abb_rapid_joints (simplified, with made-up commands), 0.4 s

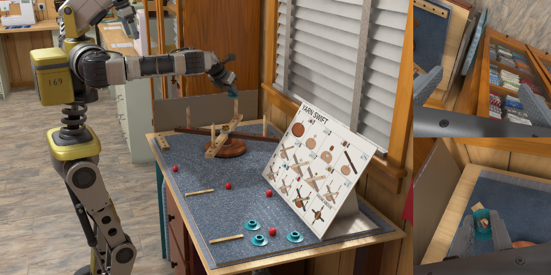R joints 91 13 -103 70 -116 48 51, 644 6 218, 61 23 -75, 36 -93 0, 23. L joints 147 80 -106 121 -70 108 -137, 324 340 437, 26 0 -97, 0 100 0, 110. Torso joints 471. Base. Camera -227 -1614 778, 38 84 -39, 90 -43 -2
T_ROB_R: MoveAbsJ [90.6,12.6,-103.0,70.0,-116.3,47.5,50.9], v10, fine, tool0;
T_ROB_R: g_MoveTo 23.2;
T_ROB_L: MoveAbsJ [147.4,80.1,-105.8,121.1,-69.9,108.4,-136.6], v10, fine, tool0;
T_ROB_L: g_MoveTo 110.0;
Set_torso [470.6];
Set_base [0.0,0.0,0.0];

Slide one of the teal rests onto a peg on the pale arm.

T_ROB_R: MoveAbsJ [88.3,8.4,-102.5,61.3,-114.3,45.2,46.1], v100, fine, tool0;
T_ROB_R: g_MoveTo 0.0;
Set_base [-0.1,0.0,0.0];
